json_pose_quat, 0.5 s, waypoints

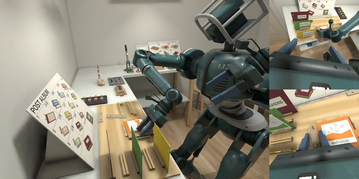R 485 -13 836, 73 -11 -67, -16 -99 -2, 34. L 326 198 1065, 56 -50 -66, -63 -77 4, 110. Base. Camera 737 539 1269, -36 -86 -36, -91 40 -4
{"right": {"position": [0.485, -0.013, 0.836], "rotation": [0.026, 0.910, -0.077, 0.405], "gripper": 0.034}, "left": {"position": [0.326, 0.198, 1.065], "rotation": [0.155, 0.860, -0.299, 0.382], "gripper": 0.110}, "base": [0.000, 0.000, 0.000]}

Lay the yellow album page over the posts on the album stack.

{"right": {"position": [0.483, -0.011, 0.862], "rotation": [0.016, 0.923, -0.033, 0.382], "gripper": 0.030}, "left": {"position": [0.326, 0.197, 1.065]}}
